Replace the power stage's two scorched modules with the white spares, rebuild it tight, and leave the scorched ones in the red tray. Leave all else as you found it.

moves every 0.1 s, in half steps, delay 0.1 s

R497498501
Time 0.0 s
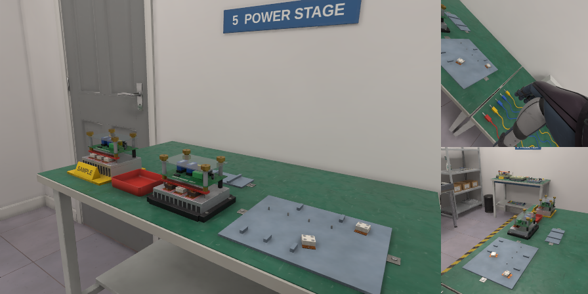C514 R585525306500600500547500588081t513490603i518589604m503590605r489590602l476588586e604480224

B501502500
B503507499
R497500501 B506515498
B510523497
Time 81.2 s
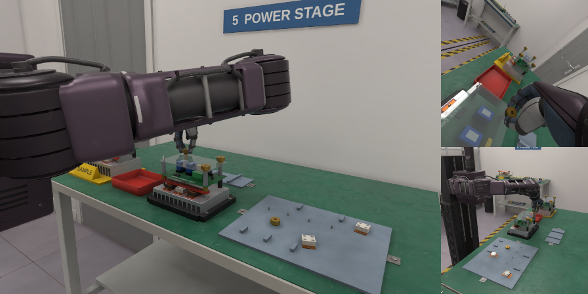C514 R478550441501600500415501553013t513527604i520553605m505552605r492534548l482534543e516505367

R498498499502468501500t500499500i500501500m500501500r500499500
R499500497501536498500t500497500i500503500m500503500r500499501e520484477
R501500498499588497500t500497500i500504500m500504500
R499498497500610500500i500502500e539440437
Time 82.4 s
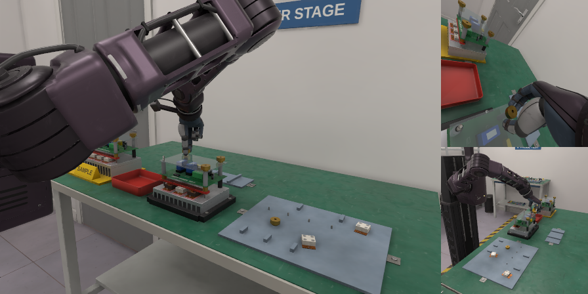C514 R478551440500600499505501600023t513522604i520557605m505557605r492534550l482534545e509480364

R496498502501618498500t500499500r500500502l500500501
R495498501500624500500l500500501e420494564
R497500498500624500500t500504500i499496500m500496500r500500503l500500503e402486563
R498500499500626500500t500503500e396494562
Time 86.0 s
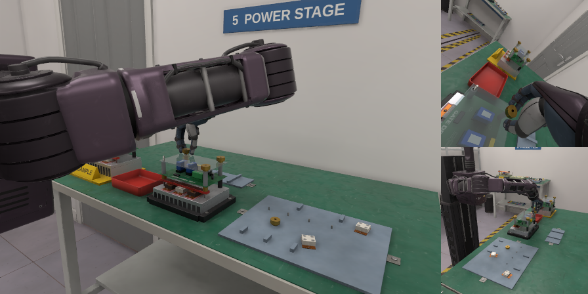C514 R478551441501600500436501577023t512522604i520558605m505557605r492535547l482535543e517497363

R494498499501584503500t500499500m500501500r500499503l500499503e450408505
R497498498499588502500e461448514
R497500501500594500500i501500500r500499506l500498505e478492522
R499498502502604501500l500500503
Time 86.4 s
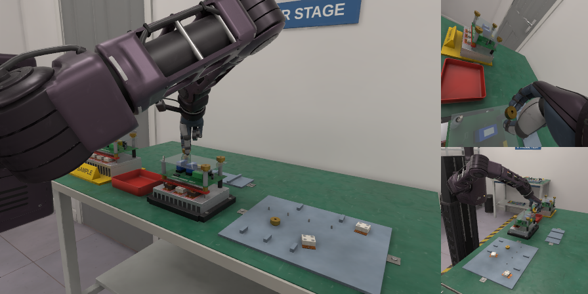C514 R478550440500600499490501599024t512521604i519558605m505558605r492534549l482534545e510479363

R498498503503612499500t501499500l500500502
R496498502500620500500t501499501r500500502l501500502
R495498501500624500500l501499502e416492567
R497500501500626500500t500504500i500495500m500496500e400486564
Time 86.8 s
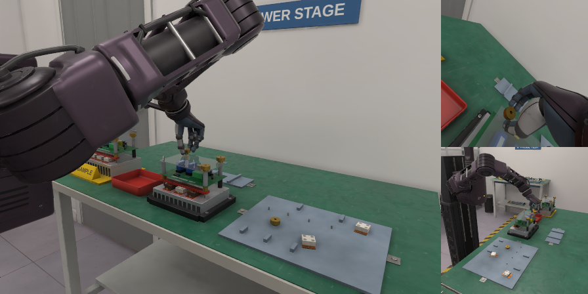C514 R478550441500600500559500581025t513521604i520558605m505558605r492534554l482534548e502479372

R498500499500626500500t500505500r500500501e393492562
R497498498498608499500t500503500i500495500m500496501e396494550
R496498500500568500500t501502500i499500500m500501501
R497500501500512500500t502508498i499498499m500499499r500500499
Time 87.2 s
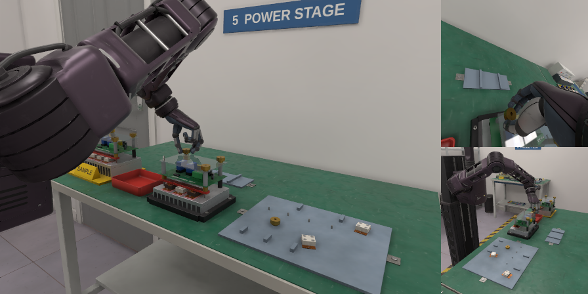C514 R478550441500600500599500513019t511522605i520553605m505554605r492533555l482533550e483477383

R499500497500448500500t502515495i499494498m500495497r500500498l500500498e547498479
R501498498500402500500t503520493i499491497m500492496r500500497
R501498498500378500500t501518493l501500498
R499498497500374500500t500519494i499492498m500493498r500500498l501500498e612522436
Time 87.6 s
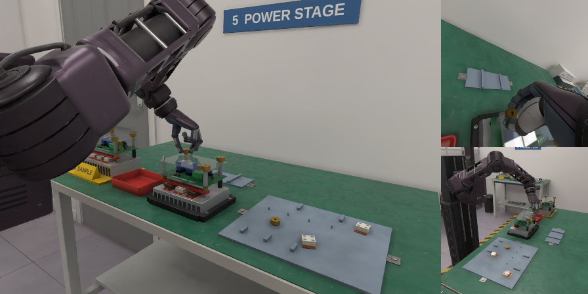C514 R477550441500600500597500524015t514525604i520552605m505553604r492533554l482533549e487476380

R501498498500374500500r500500498
R501498498500378500500i499491497m500493497r500500498l500500498
R501498498500386500500t499518494r500500498l500500498
R500500500500394500500
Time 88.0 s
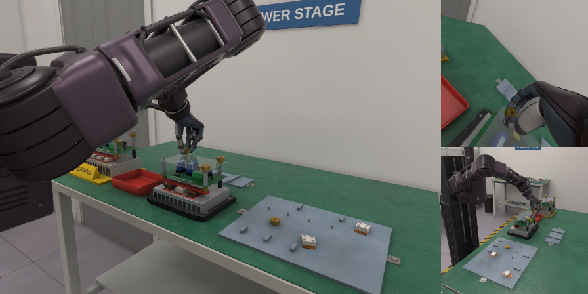C514 R478550441500600500538500592014t515526604i520552605m505552604r492533551l483533546e506481368

R500500500502400501500r500500498l500501498
R500498500502406501500
R500498500502408501500
R500498500500404500500t499516494i498490497m500492497r499501499l500501499
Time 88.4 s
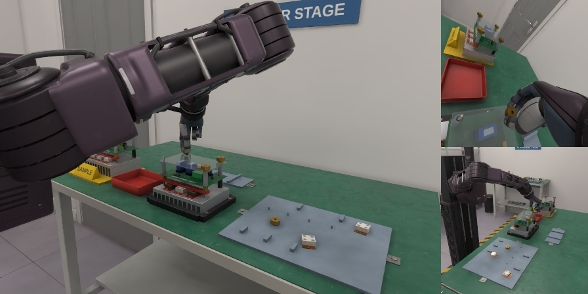C514 R478550441501600500473501596013t514527604i521553605m505553604r492533549l482534544e515488362

R500500500500398500500
R500500500499390502500
R498500499501384503500t499514495i498491497m500492497l500501500e459554566
R498498499501408503500t500507498i499496499m500496499
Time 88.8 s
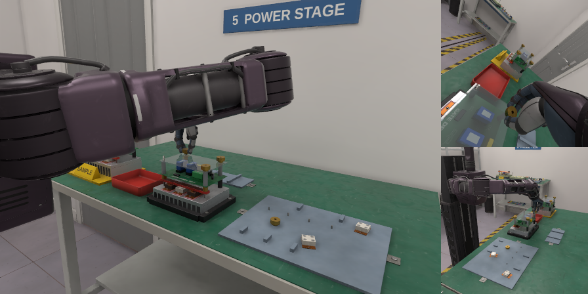C514 R478550441501600499419501559013t513527604i521553605m505553605r491534548l482535543e517504366

R498498499502450501500t501499500i500501500m500500499l500499500
R498498499501516498500t501498500i500503500m500502500l500499500
R498500499501576498500t500496500i500504500m500504500e538470451
R499498497500608500500
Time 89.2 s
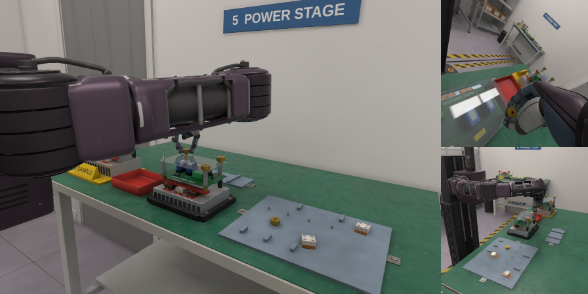C514 R478550441500600500403500526017t513525604i521554605m505555604r491534548l482534543e512507372

R498498499502612501500i500502500m500501500e523416446
R496498500502604501500
R496498500502594501500t500499500r500500501l501500501e470390487
R496498500501586503500
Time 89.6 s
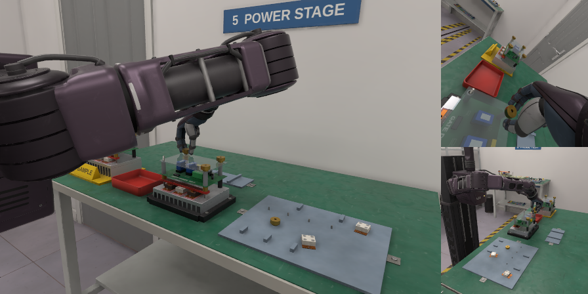C514 R478550441501600500444501583023t513522604i521558605m505557605r491534548l482534543e517493363

R497498498501586503500t500499500i499500500m500501500r500500503l500500501e454428510
R497498498499592502500t500499500l500499504e473476519
R497498501502600501500t500499500r500500505l500499503
R498498503503608499500e460500544
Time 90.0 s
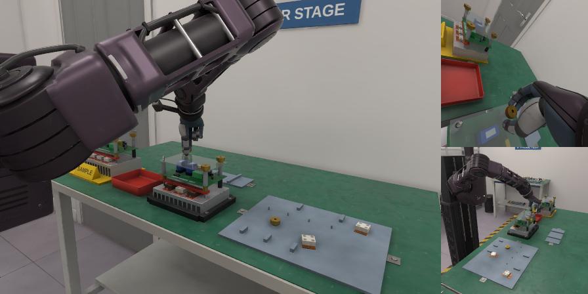C514 R478551440500600499500501600024t513521604i520558605m505558605r491534550l482534545e509479364

R498498503501618498500r500500503l500500501
R496498502500622500500r500500502l500500501
R496500500500624500500t500504500i500495500m500496500l501500503e401482565
R496500500500626500500e395490563
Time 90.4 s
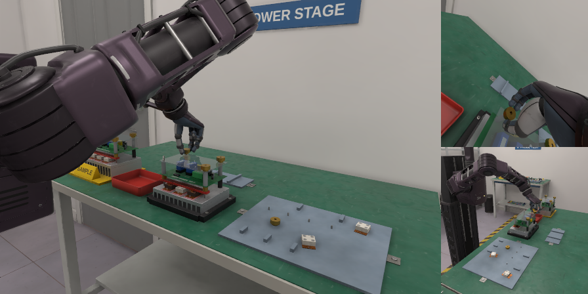C514 R478550441500600500561500579025t513521604i520558605m505558605r492534554l482533547e500479373

R497498498500622500500t500499500i500495500m500496500e388490557
R497500498500586500500t500501500i500499500m500501500e417496539
R497498501500538500500t501507498i499497499m500499499r500500499l500500499
R498500499500470500500t502516496i499494498m500494498r500500497l500500498e528502489
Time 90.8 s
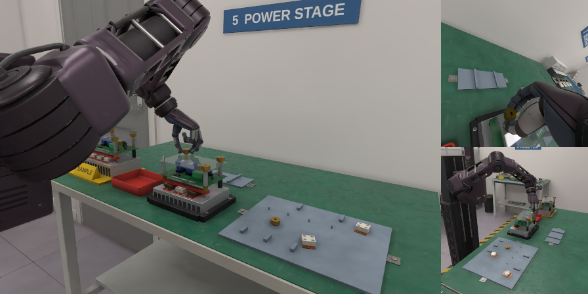C514 R478550441500600501600500506020t512521604i520553605m505554605r492534555l482533550e480477384

R501500498500418500500t503521493i498491497m500491497
R501498498500384500500i499491497l501500498
R498498499499374502500t502520493i499490496r500500498l501500498e608512439
R498498499499374502500t500520493r500500498e619538436
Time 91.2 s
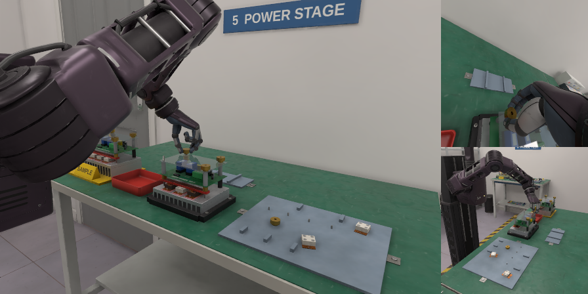C514 R478550441500600500589499545014t514524604i519552605m506551603r492534553l482533548e489475379

R500500500500376500500t500516495i498491497m499496498r500500498l500500498
R498498499501384498500t500517494i498490497m499495498r500500498l500500498
R498498499500390500500t500519494r500500498
R498500499499398502500t500518494i498489496m500494498r500500498l500500498
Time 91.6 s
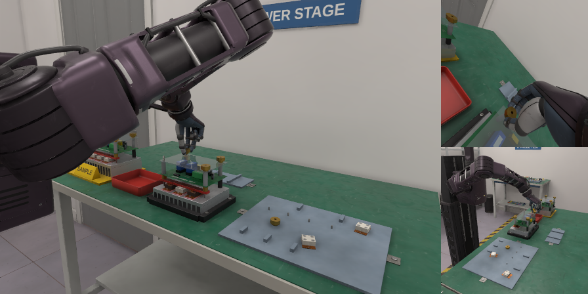C514 R478550441501600500528500596014t513525604i520553605m505551604r492534550l482533545e509482367

R500498500502404501500i498488496r500501498l500501498
R500498500502410501500
R500500500500408500500
R498500499499402502500
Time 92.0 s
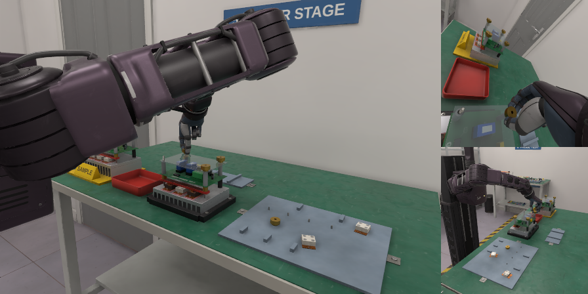C514 R478550441501600500463500593014t513526604i519553605m505552604r492534548l482534543e517491362

R498500499499394502500
R498500499499386502500r500501499l500501500
R497500498499396502500e453534560
R497500498499434502500
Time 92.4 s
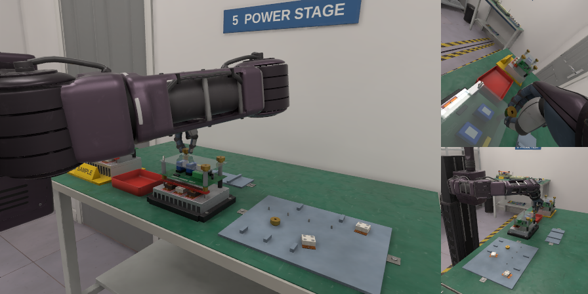C514 R478550441501600500418501557014t513527604i520553605m505552604r492534548l482534543e516506368

hold
R498498496500496500500
hold
Rt501514495i499489496r499501500
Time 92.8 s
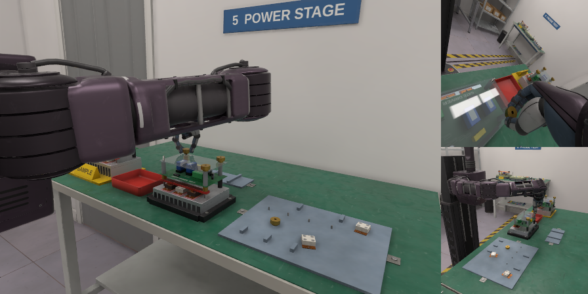C514 R478550441500600500402500521014t512527604i519553605m505552604r492535547l482535543e511507373

Rt500506499i500496499m500497499r500501500
Rt500499500i500501500m500501500r500499500
R498500499498534499500t500498500i499503500m500503500r500499500
R500500500498580499500t501496500i499505500m500504500e539470449
